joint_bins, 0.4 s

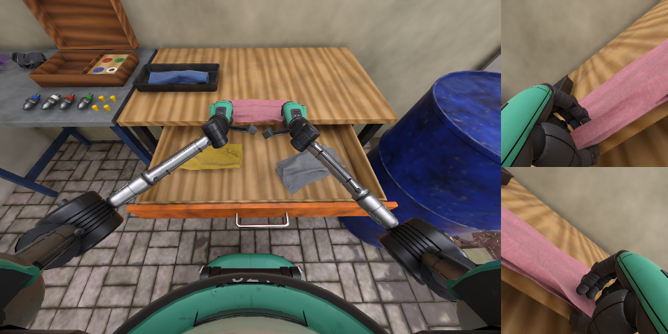R joints 31 25 -37 93 -18 -43 55, 651 -133 803, 55 0 -84, 84 1 55, 23, tips 15 30 123, 21 67 125, 4 70 125, -13 65 122, -28 67 109. L joints 44 25 -54 90 -17 -53 67, 652 83 805, 51 0 -86, -86 0 -51, 21, tips 15 -31 123, 21 -66 125, 4 -69 125, -13 -65 122, -28 -82 109. Torso joints 221. Base. Head 0 49. Camera 141 0 1256, 54 0 -84, 0 -100 0

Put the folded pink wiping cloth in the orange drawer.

128 128 128 128 128 128 128 29 128 128 128 128 127 128 128 126 128 128 127 128 128 126 128 128 128 128 128 128 128 128 37 128 131 129 128 128 128 128 129 128 128 129 128 128 140 128 128 128 128 128 128 128
